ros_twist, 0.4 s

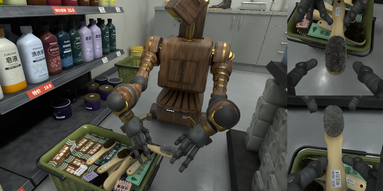R 739 -31 349, -2 61 -79, 99 10 5, 23, tips 0 -21 143, 23 87 141, 0 19 146, -23 77 145. L 729 85 363, 9 -64 -76, -99 -9 -4, 63, tips 0 41 145, 23 -102 130, 0 -40 146, -23 -102 129. Camera 1327 132 880, -85 -28 -44, -33 94 3

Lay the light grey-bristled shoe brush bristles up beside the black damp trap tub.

right_twist: {linear: {x: 0.002, y: -0.187, z: -0.009}, angular: {x: 0.01, y: -0.01, z: -0.42}}
right_gripper: {position: 0.008}
right_thumb: {thumb_x: 0.000, thumb_y: 0.000, thumb_z: 0.000}
right_index: {index_x: 0.000, index_y: 0.000, index_z: 0.000}
right_middle: {middle_x: 0.000, middle_y: 0.000, middle_z: 0.000}
right_ring: {ring_x: 0.000, ring_y: 0.000, ring_z: 0.000}
left_twist: {linear: {x: -0.062, y: 0.091, z: 0.057}, angular: {x: -0.01, y: 0.06, z: 0.42}}
left_gripper: {position: 0.064}
left_thumb: {thumb_x: 0.000, thumb_y: 0.000, thumb_z: 0.000}
left_index: {index_x: 0.000, index_y: 0.000, index_z: 0.000}
left_middle: {middle_x: 0.000, middle_y: 0.000, middle_z: 0.000}
left_ring: {ring_x: 0.000, ring_y: 0.000, ring_z: 0.000}
